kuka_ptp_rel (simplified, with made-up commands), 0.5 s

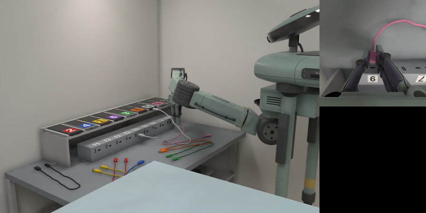R joints -34 110 90 83 -109 -91 -55, 789 -92 61, 2 0 -100, -10 99 0, 15. Torso joints 587. Base. Camera -376 1259 570, 67 -70 -23, -73 -69 -2

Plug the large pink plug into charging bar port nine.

PTP_REL {A1 0.78, A2 -0.36, A3 0.24, A4 -1.85, A5 0.11, A6 -0.41, A7 0.16}
GRIP(0.1)
